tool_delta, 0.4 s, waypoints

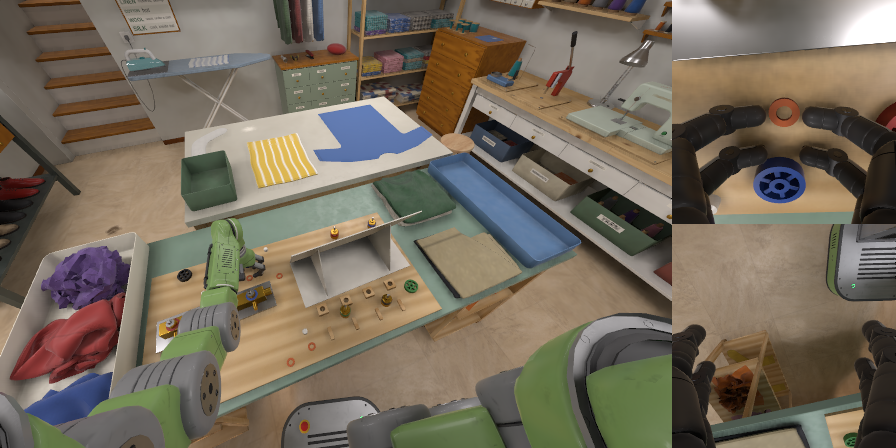R 486 670 46, 0 100 0, -99 0 -10, 126, tips 18 -74 147, 18 74 147, -18 74 147, -18 -74 147. L -324 822 451, 0 100 0, -95 0 -30, 26, tips 18 21 131, 18 -21 130, -18 -21 130, -18 21 131. Base. Camera 828, 0 76 65, 100 0 0

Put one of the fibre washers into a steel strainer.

R500500500500500500500i500500500m500500500r500500500 L500500501500500500490t500496500i500508500m500508500r500492500 B499500500
